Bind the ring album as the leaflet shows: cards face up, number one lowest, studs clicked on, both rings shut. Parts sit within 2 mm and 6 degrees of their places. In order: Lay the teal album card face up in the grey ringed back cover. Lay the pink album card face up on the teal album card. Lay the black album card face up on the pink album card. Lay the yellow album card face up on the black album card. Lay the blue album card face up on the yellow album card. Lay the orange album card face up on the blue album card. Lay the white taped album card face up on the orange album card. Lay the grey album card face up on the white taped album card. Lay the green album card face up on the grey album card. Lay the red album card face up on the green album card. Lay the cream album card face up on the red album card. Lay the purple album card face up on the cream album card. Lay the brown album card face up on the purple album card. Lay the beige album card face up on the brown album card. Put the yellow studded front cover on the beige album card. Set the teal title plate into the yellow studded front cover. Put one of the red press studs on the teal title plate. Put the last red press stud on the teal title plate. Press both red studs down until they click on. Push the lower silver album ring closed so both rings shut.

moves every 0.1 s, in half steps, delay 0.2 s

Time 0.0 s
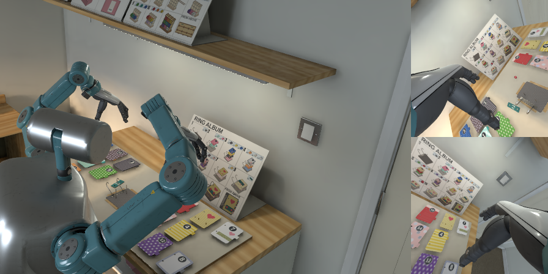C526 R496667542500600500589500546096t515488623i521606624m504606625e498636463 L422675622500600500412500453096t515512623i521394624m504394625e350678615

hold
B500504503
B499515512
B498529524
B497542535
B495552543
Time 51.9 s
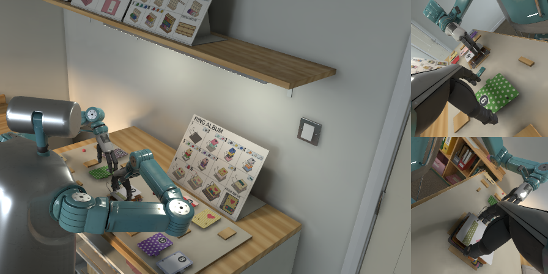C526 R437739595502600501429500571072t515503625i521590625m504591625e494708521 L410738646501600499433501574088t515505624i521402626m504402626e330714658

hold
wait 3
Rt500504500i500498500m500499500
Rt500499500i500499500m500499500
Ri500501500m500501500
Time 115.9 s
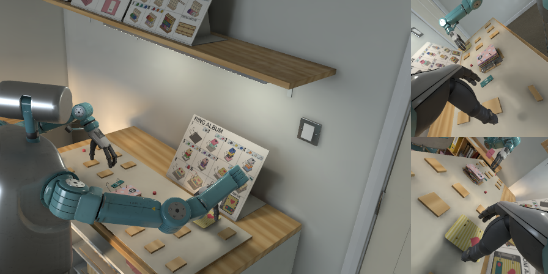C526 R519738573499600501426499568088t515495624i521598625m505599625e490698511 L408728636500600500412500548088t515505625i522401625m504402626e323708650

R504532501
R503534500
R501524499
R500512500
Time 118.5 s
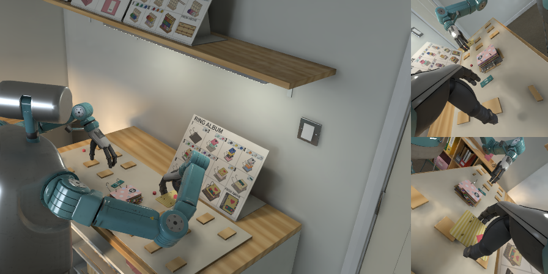C526 R483732584500600500428499569073t515502624i521589625m504590625e489706504 L408728636500600500412500548088t515505625i522401625m504402626e323708650

R394494534
R394494534
R397494534500502500500
R410494529
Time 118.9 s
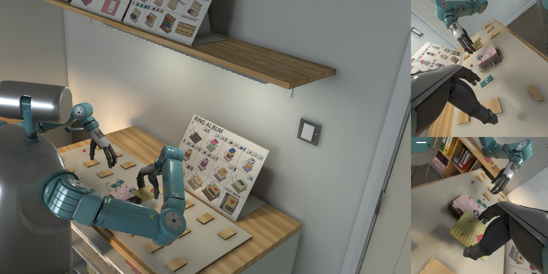C526 R460731591500600501429499570073t515502624i521589625m504590625e487709511 L408728636500600500412500548088t515505625i522401625m504402626e323708650

R431498522
R461508512
R487520504500500503500
R499516501
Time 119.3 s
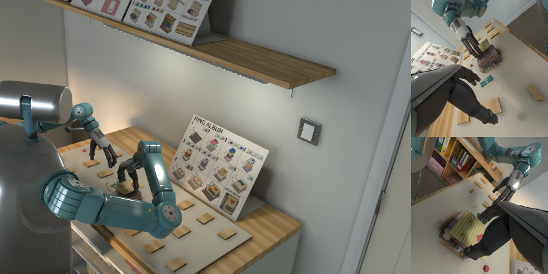C526 R442729597500600501429500571073t515502624i521589625m504590625e483710521 L408728636500600500412500548088t515505625i522401625m504402626e323708650

hold
hold
R501502499503502497500
R503504497504504496500
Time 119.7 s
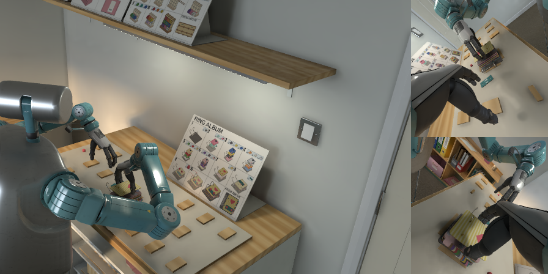C526 R440732598499600501429499571073t515502624i521589625m504590625e482712521 L408728636500600500412500548088t515505625i522401625m504402626e323708650

R501508496
R501510499501500499500
R500512500
R500514500
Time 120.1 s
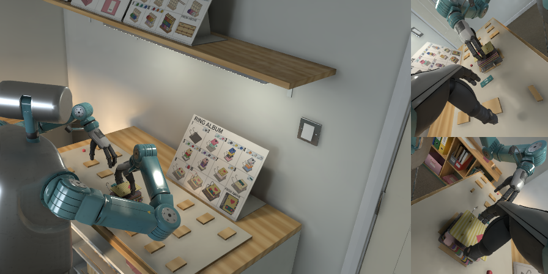C526 R440733597501600503431499572073t515502624i521589625m504590625e482712520 L408728636500600500412500548088t515505625i522401625m504402626e323708650

R500512500
R500508500
R500504500
hold
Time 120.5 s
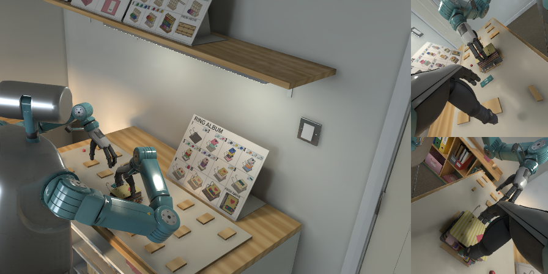C526 R440736597501600503430499572073t515502624i521589625m504590625e482714519 L408728636500600500412500548088t515505625i522401625m504402626e323708650

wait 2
Lt500501500i499499500m500506499
Lt500503500i497497500m500528492
Lt500506499i495495499m501548471
Lt500506499i495495499m502544455
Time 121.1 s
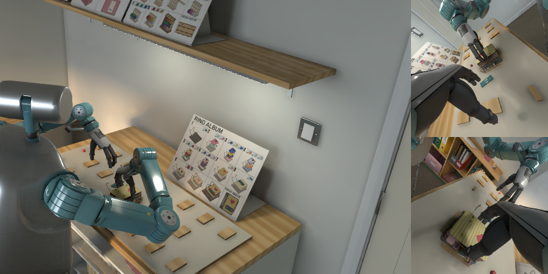C526 R440736597501600503430499572073t515502624i521589625m504590625e482714519 L408728636500600500412500548088t515505625i521401625m504403625e323708650

Lm501525460
Lm500507482
Lm501501492
Lm501501496
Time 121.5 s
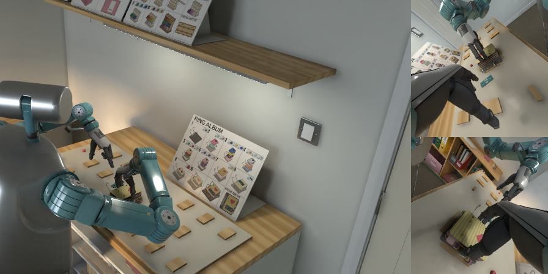C526 R440736597501600503430499572073t515502624i521589625m504590625e482714519 L408728636500600500412500548071t515511623i516395624m505455583e323708650

hold
hold
hold
Rt500504501m501498500 Lt500494501i500507501
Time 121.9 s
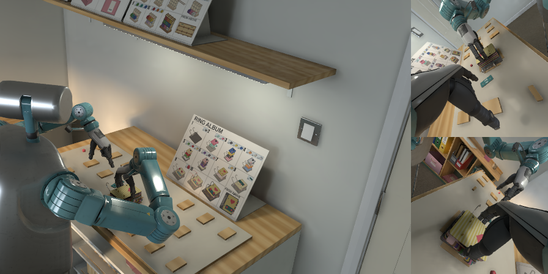C526 R440736597501600503430499572073t515502624i521589625m504590625e482714519 L408728636500600500412500548071t515512623i516395624m506457575e323708650

Rt500502500i500499500m500499500 Lt500491501i500509501
Rt500499500i500501500m500501500 Li500509501
Ri500502500m499502500 Lt500494500i500505500
Rt500498500i500502500m500503500 Li500504501
Rt500498500i500503500m500503500 Lt500495501i500506501m500500498
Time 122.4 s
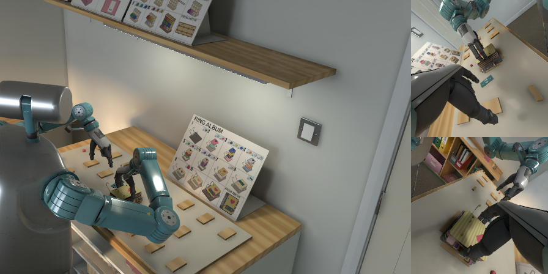C526 R440736597501600503430499572074t514501624i521590625m504590625e482714519 L408728636500600500412500548059t516504624i516404625m506457574e323708650

Rt500495500i500506500m500505500 Lt500498500i500501500m500499500
Ri500507500m500506500
Rt501497500 Lm500500501
hold
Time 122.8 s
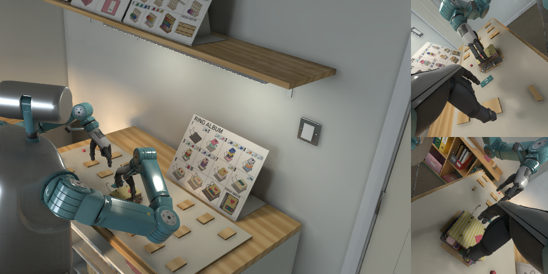C526 R440736597501600503430499572081t514498624i521594625m504594625e482714519 L408728636500600500412500548051t516499625i516409626m506457573e323708650

R500498500 L504500499501500501500
R500480500 L524494484504500507500
R503460497 L546492467507500513500
R522464483500506500500 L559512460509500517500
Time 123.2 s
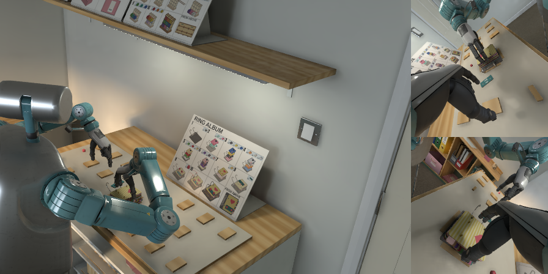C526 R440736597501600503430499572089t515495624i521599625m504598625e482714519 L408728636500600500412500548052t516499624i516407625m506457574e324708650

R545480463499510501500 L556536463509500517500
R563492447499514501500 L539546471509500517500
R573494437499514501500 L522540483510500515500
R578494434497514500500 L508526494507500510500
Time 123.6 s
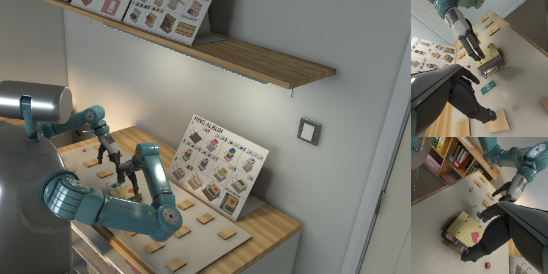C526 R445730594501600503433499574089t515495624i521599625m504598625e484711516 L418731629489599506413488547052t516499624i516407625m506457574e340710650

R578496434497514500500
R579498437497514500500 L500502500
R577498438499512501500
R563500450499512501500
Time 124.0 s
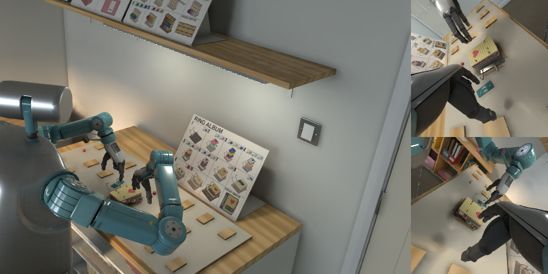C526 R461728580501600502441499581089t515495624i521599625m504598625e488709498 L421737627482598510414479547052t516499624i516407625m506457574e346711649

R545500463497514500500
R524500481
hold
hold
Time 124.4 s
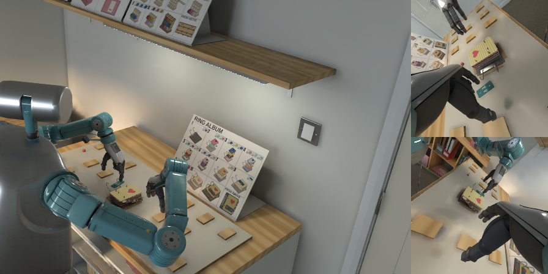C526 R474728570500600501449500586089t515495624i521599625m504598625e489705484 L421737627482598510414479547052t516499624i516407625m506457574e346711649

R500500500
hold
L500506500
L503520500
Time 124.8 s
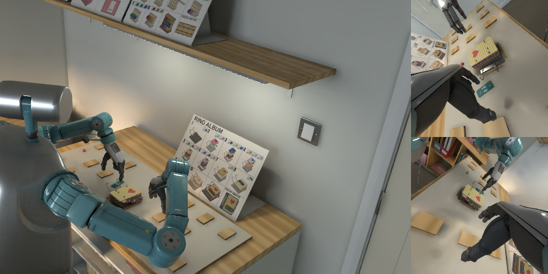C526 R475728569500600500450500587089t515495624i521599625m504598625e489705483 L421737627482598510414479547052t516499624i516407625m506457574e346711649

L503530500499500501500
L501526499
L499516501
L499508504
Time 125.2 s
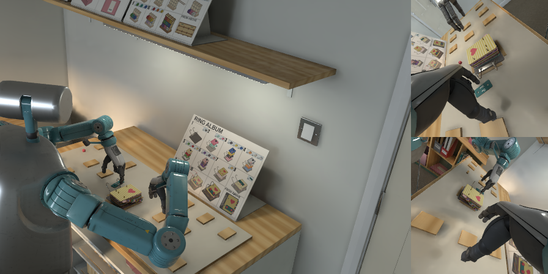C526 R475728569500600500450500587089t515495624i521599625m504598625e489705483 L422741627481598510414479547052t516499624i516407625m506457574e345712649

L496502507
L494500511
L494492511i499500500
L496476507
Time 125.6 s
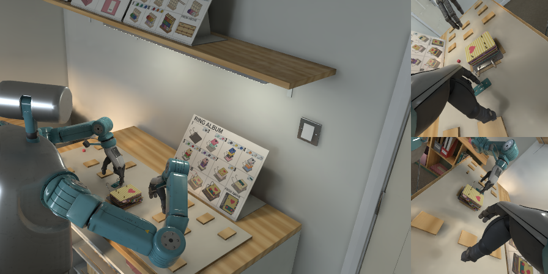C526 R475728569500600500450500587089t515495624i521599625m504598625e489705483 L421742628481598510414479547052t516499624i516407625m506457574e345713648

L499470501
L500482500
hold
L500500500
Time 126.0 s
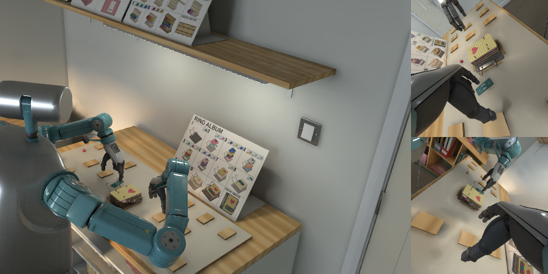C526 R475728569500600500450500587089t515495624i521599625m504598625e489705483 L420738629481598510414479547052t515499624i515407625m506457574e344711649

hold
L501498499t499497500i500503500
L511494494496502493500t500494496i500508492
L522492486493502487500t500489490i500512485
L524510484491502483500t501488483i501511483
L520530486491502483500t501491486i502510490
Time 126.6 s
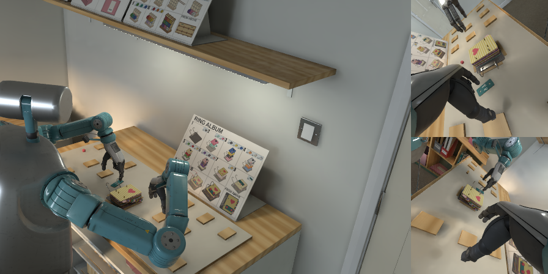C526 R475728569500600500450500587089t515495624i521599625m504598625e489705483 L421737629483598509414481547047t515496624i515411624m506457574e345711649

L510536493491502483500t501490491i502509496
L506528497491502483500t500497497i501503499
L501516499494500489500t500496499i500503500
L500506500497500494500t500497500
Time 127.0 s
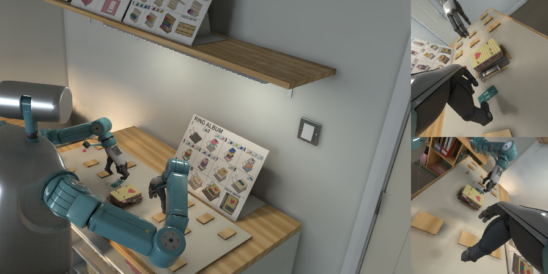C526 R475728569500600500450500587089t515495624i521599625m504598625e489705483 L426742626495600503413494549026t517483607i517426608m506457574e342716647

Lt500501500i500501500
Lt500499500i500502499m500500498
Lt500498500i500501500m499500500
Lt500499500i500502500m500500499
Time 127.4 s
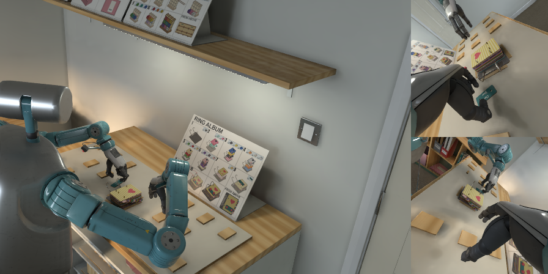C526 R475728569500600500450500587089t515495624i521599625m504598625e489705483 L426744626500600500413500550022t517479606i517429608m506457574e339718646

Lt500499500i500499500m500500501
Li500499500e497486509
Le492466520
L500500500e490450527
Le490444527
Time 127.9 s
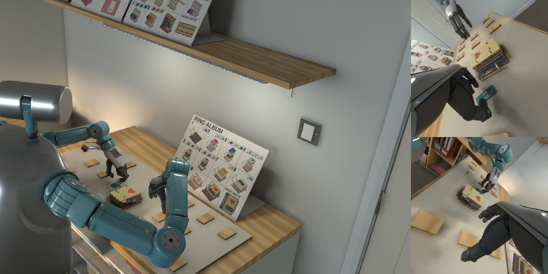C526 R475728569500600500450500587089t515495624i521599625m504598625e489705483 L426744626500600500413500550020t516477606i517429607m506457574e339717647

Le493444524
Le493446521
Le496446518
Le499446516
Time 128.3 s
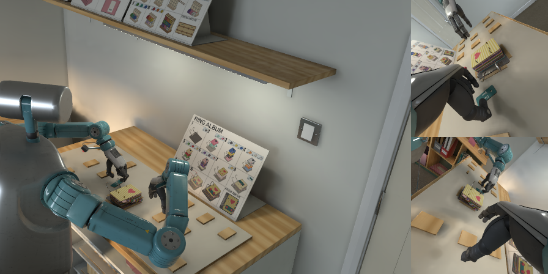C526 R475728569501600500450500587089t515495624i521599625m504598625e489705483 L426744626500600500413500550019t516477606i517429607m506457574e337706652

Le500446514
Le502456510
L499500501
hold
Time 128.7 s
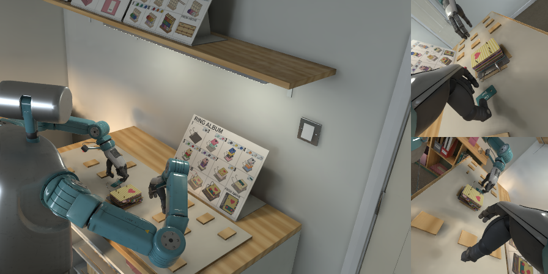C526 R475728569500600500450500587089t515495624i521599625m504598625e489705483 L426744626500600500413500550019t516477606i517429607m506457574e337695656

hold
hold
L504514499
L504528499
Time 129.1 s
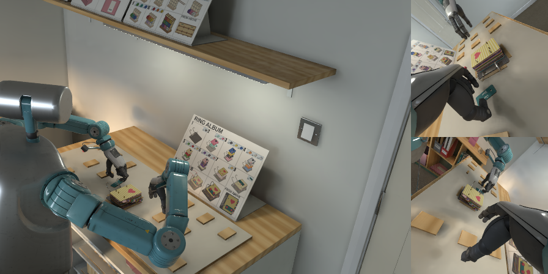C526 R475728569500600500450500587089t515495624i521599625m504598625e489705483 L426744626500600500413500550019t516477606i517429607m506457574e337692656

L504530499
L500522500
hold
L500504500
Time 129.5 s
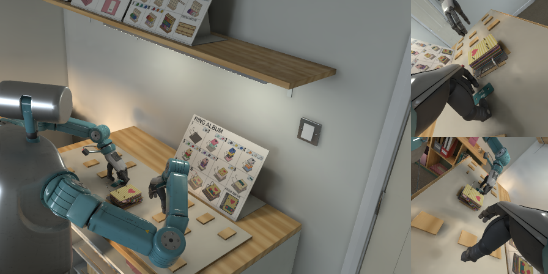C526 R475728569500600500450500587089t515495624i521599625m504598625e489705483 L427748626500600500413500550019t516477606i517429607m506457574e338694656

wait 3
Lt501495500i500505501
hold
hold
Li501505500
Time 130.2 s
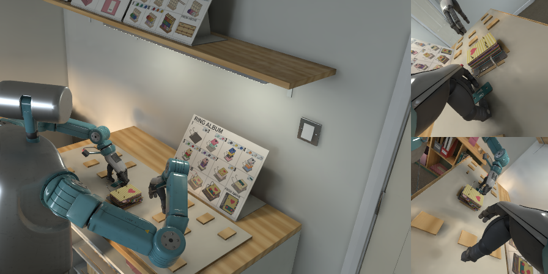C526 R475728569500600500450500587089t515495624i521599625m504598625e489705483 L427749626500600500413500550018t517477606i517430607m506457574e338695656

Lt500499500i501505500
Lt500498500i501505500
Lt500497500i500505500
Lt500500499i500501500
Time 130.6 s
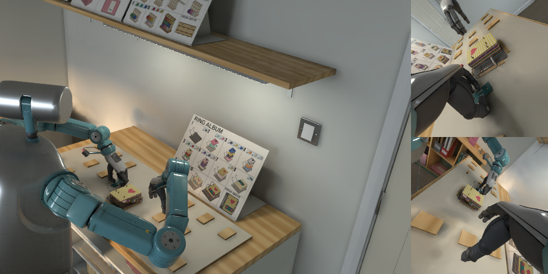C526 R475728569500600500450500587089t515495624i521599625m504598625e489705483 L427749626500600500413500550011t517472607i518436608m506457574e338695656

Lt500499499i500503499m500500499
Lt501497498i501504498m500500497
L500498500
L500490500m500500497
